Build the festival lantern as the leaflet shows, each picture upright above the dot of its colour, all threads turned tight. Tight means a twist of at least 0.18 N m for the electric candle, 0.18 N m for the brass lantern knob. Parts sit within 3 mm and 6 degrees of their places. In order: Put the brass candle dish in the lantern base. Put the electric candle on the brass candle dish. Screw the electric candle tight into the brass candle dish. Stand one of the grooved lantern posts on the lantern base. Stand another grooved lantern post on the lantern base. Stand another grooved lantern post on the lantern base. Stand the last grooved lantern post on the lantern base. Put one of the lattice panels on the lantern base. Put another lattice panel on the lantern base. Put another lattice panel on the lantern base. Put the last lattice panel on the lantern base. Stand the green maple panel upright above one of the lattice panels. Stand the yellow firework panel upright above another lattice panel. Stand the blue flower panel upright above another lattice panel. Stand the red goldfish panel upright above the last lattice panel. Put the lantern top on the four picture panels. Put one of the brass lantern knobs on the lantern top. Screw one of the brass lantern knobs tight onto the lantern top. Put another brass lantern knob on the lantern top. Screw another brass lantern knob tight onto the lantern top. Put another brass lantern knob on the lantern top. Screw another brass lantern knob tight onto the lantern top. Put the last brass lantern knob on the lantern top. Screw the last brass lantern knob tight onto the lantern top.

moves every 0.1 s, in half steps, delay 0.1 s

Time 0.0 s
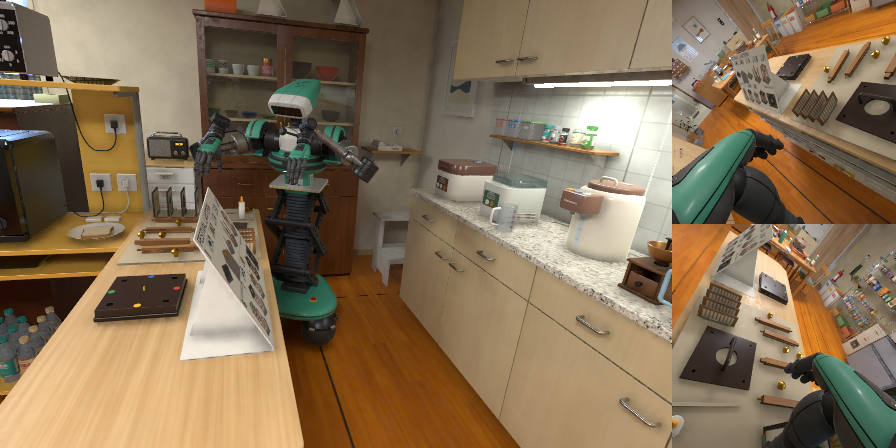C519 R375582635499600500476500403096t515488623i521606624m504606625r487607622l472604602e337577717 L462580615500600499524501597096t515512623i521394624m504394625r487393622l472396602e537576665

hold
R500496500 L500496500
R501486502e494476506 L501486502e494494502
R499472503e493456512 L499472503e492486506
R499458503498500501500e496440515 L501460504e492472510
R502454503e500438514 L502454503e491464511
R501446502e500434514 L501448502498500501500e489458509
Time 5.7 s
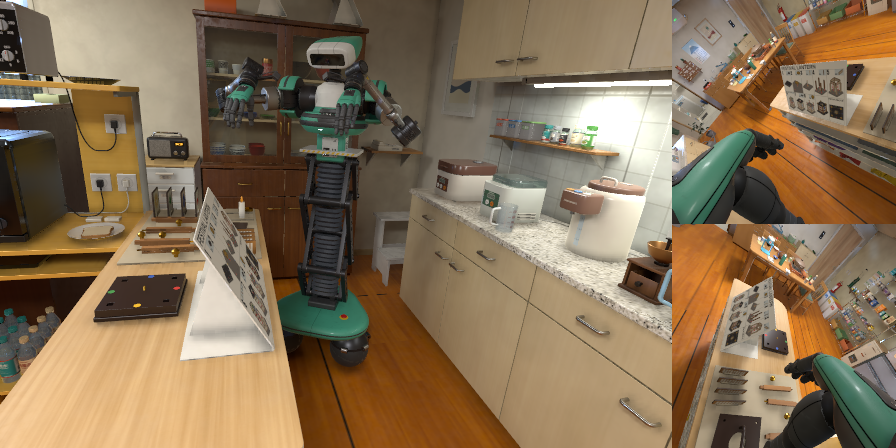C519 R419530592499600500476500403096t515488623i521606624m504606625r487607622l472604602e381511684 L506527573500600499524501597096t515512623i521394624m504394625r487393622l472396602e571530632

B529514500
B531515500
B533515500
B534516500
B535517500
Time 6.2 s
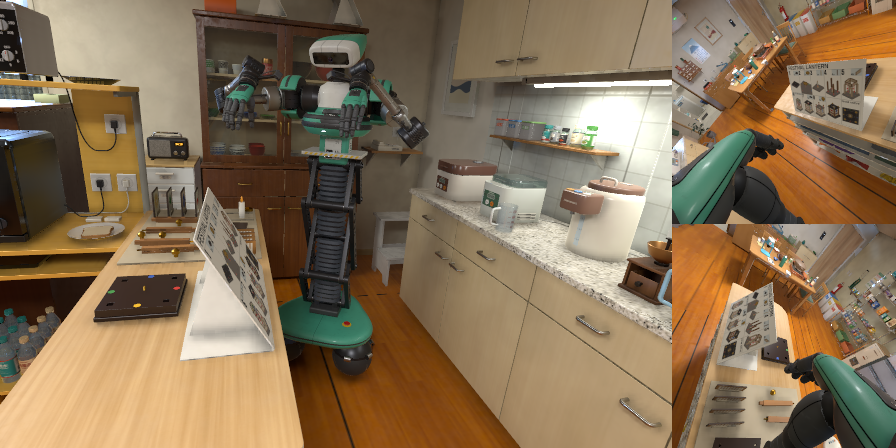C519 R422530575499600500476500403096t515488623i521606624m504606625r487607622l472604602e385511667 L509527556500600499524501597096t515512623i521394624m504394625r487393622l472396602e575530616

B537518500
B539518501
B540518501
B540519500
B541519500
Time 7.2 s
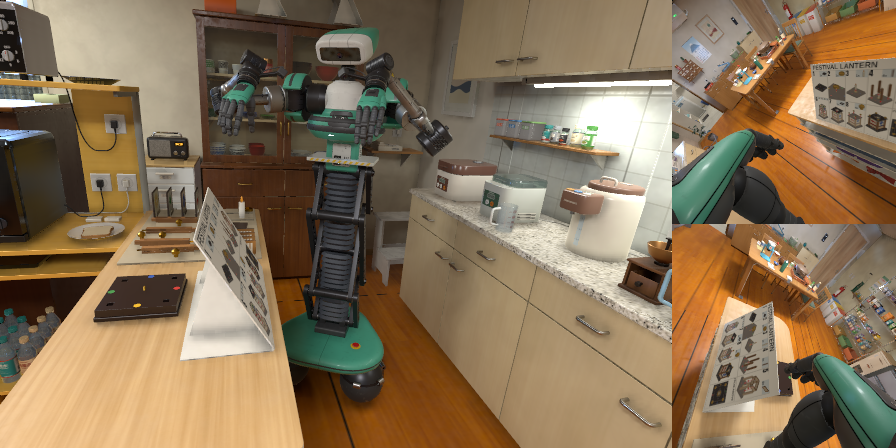C519 R432530530499600500476500403096t515488623i521606624m504606625r487607622l472604602e394511623 L519528511500600499524501597096t515512623i521394624m504394625r487393622l472396602e584530571

B545521500
B545521500
B545521500
B545521500
B544521500
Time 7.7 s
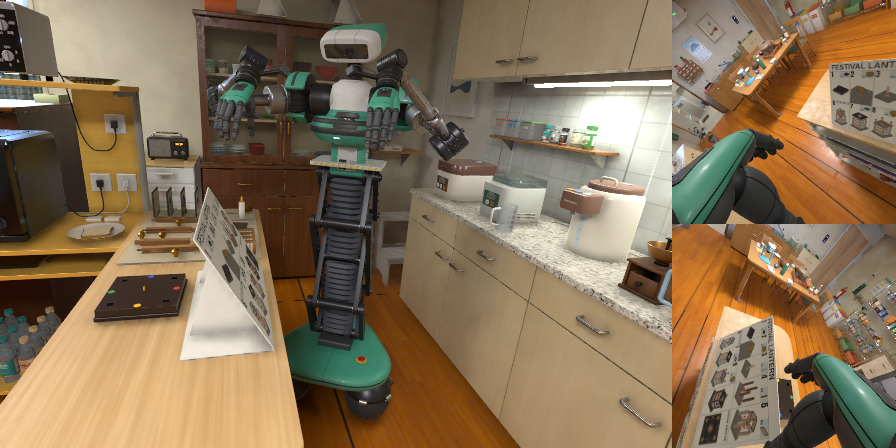C519 R437530505499600500476500403096t515488623i521606624m504606625r487607622l472604602e399511598 L524528486500600499524501597096t515512623i521394624m504394625r487393622l472396602e589530547

B544521500
B543520501
B543520500
B542519500
B541519500
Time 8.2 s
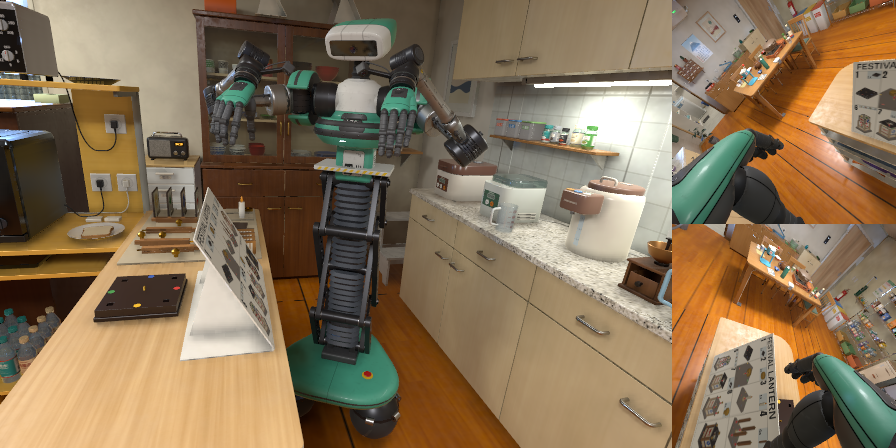C519 R442530481499600500476500403096t515488623i521606624m504606625r487607622l472604602e404511573 L529528462500600499524501597096t515512623i521394624m504394625r487393622l472396602e594530522

B539519501
B539519500
B538518500
B536517500
B534516500
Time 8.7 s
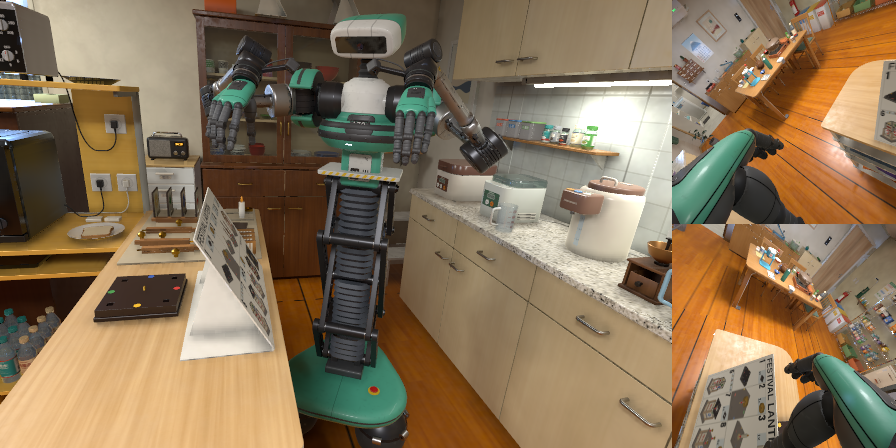C519 R447530459499600500476500403096t515488623i521606624m504606625r487607622l472604602e409511551 L534528440500600499524501597096t515512623i521394624m504394625r487393622l472396602e599530500

B533515500
B531514500
B530514500
B528513500
B526512500
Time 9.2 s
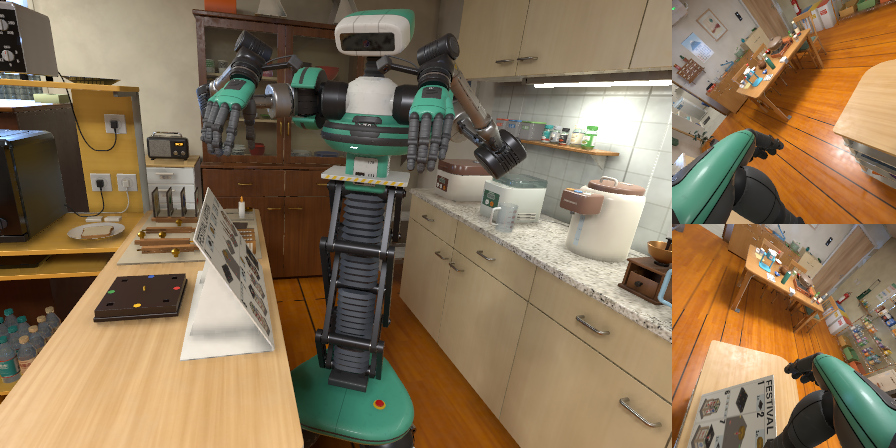C519 R450530441499600500476500403096t515488623i521606624m504606625r487607622l472604602e413511533 L537528422500600499524501597096t515512623i521394624m504394625r487393622l472396602e602530482

B523511500
B522511500
B519509500
B517508500
B515507500
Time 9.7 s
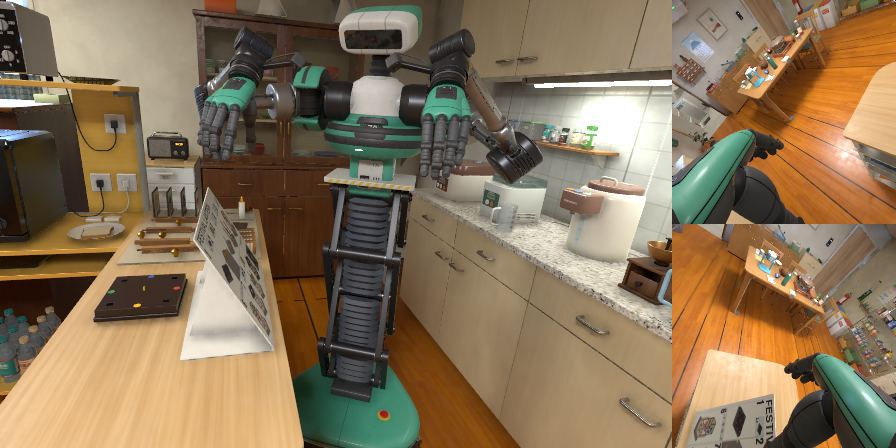C519 R453530429499600500476500403096t515488623i521606624m504606625r487607622l472604602e415511520 L540528410500600500524500597096t515512623i521394624m504394625r487393622l472396602e605530469

B513506500
B511505500
B508504500
B506503500
hold
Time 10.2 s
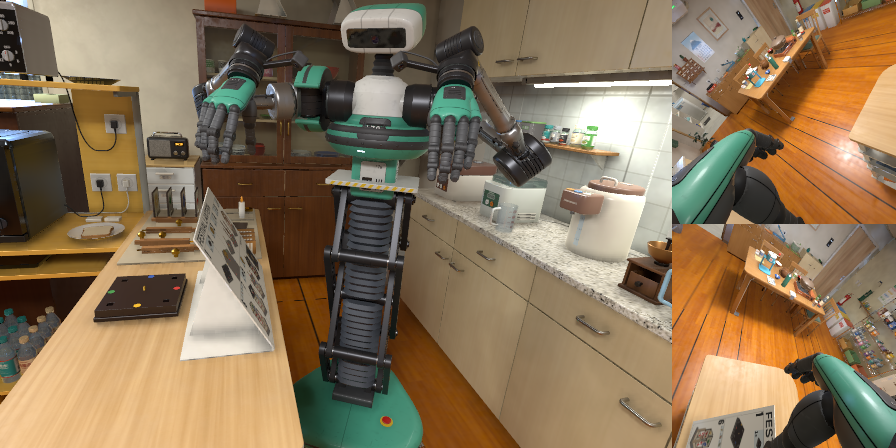C519 R455530423499600500476500403096t515488623i521606624m504606625r487607622l472604602e417511514 L541528404500600500524500597096t515512623i521394624m504394625r487393622l472396602e607530463

hold
hold
hold
hold
hold
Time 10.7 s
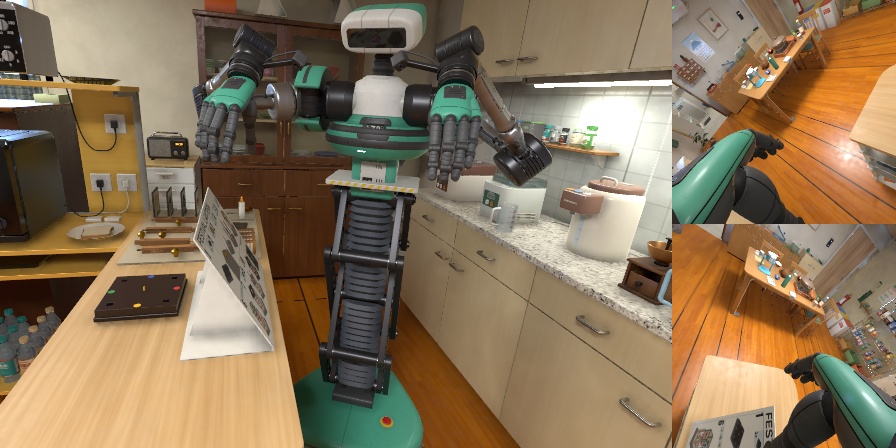C519 R455530423499600500476500403096t515488623i521606624m504606625r487607622l472604602e417511513 L541527404500600499524501597096t515512623i521394624m504394625r487393622l472396602e607530462

hold
hold
Ri501500500m501500500r500484501l500495502
Ri502500500r500456492l502471507
Ri502500500m502500500r502438465l506442491
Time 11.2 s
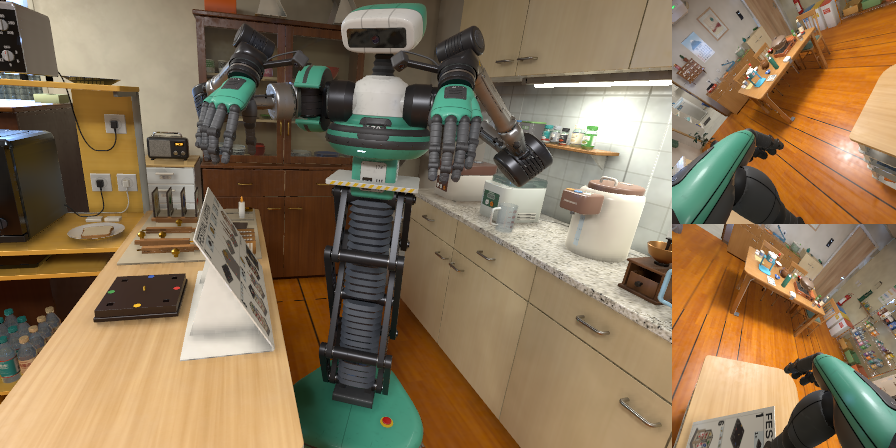C519 R455530422499600500476500403096t515488623i522605624m504606625r487596623l472600604e417511513 L541528404500600499524501597096t515512623i521394624m504394625r487393622l472396602e607530462

Rr503453448l507442463
Rr502479458l505468455
Rl501493470
Rl500501487
Rr500500498
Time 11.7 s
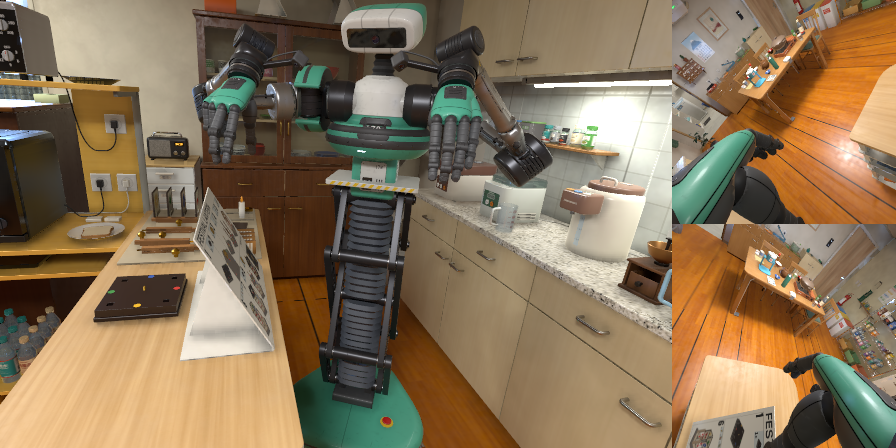C519 R455530422499600500476500403096t515488623i523606624m506606625r490539570l479539563e417511513 L541528403500600499524501597096t515512623i521394624m504394625r487393622l472396602e607530462

R503500501r500500498l500501497
R507502500499500496500l500500499
R514506500501500490500r500500498
R524508501501500483500
R534510501501500476500r500501499
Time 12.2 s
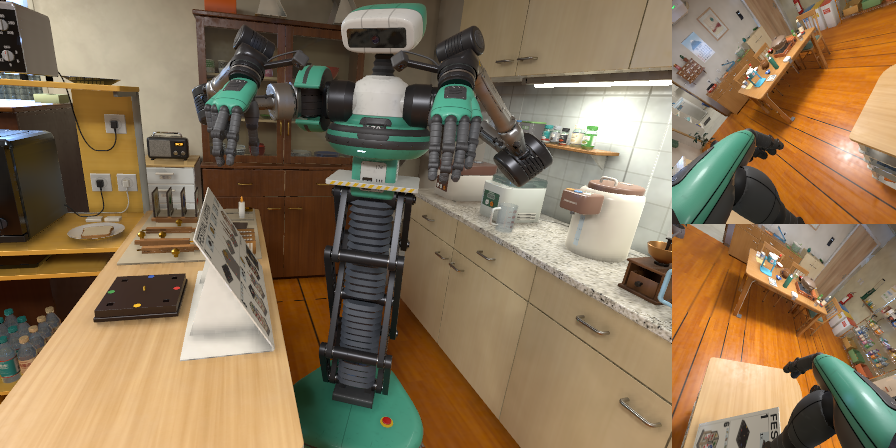C519 R457531422504600500476501403096t515488623i523606624m506606625r490539567l478539560e417512513 L541528404500600499524501597096t515512623i521394624m504394625r487393622l472396602e607530462

R544510502502502467500r500501499
R553512503503502462500
R561508505503504455500
R569506507506506448500
R573500509509506441500
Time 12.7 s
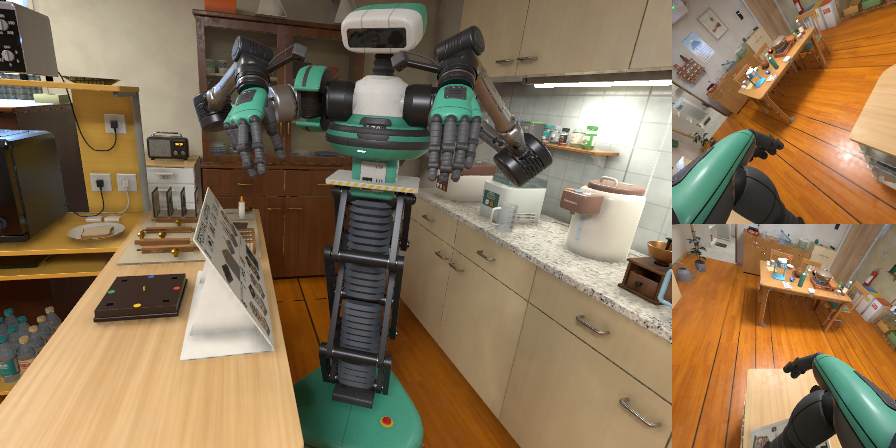C519 R471533423536593502476511404096t515488623i523606624m506606625r490540566l478539560e418517513 L541528403500600499524501597096t515512623i521394624m504394625r487393622l472396602e607530462

R574492510513508433500
R574482510516512427500
R573472512520514419500
R565460512526516413500
R552448509532518407500
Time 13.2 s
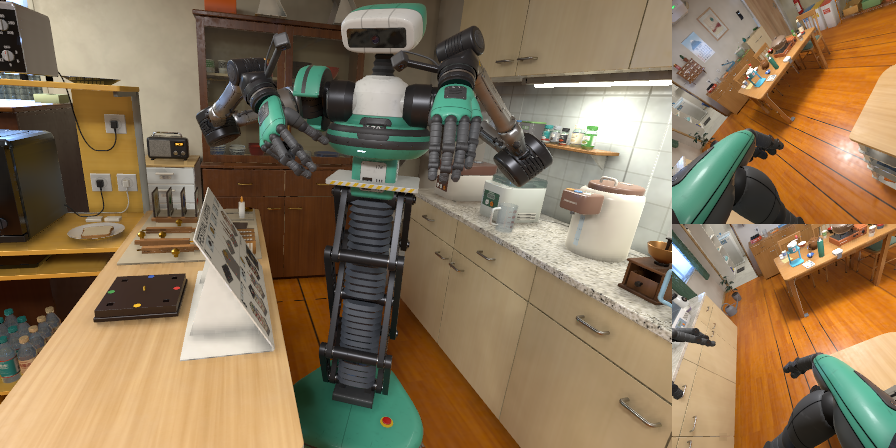C519 R492528426584553506482538409096t515488623i523606624m506606625r490540566l478539560e419526514 L541528403500600499524501597096t515512623i521394624m504394625r487393622l472396602e607530462

R535438506538520402500e507546522
R516430502545520398500e507546524
R491426497550520395500e507546529
R466426492551518393500e509548532
R443426490551516393500e509542535
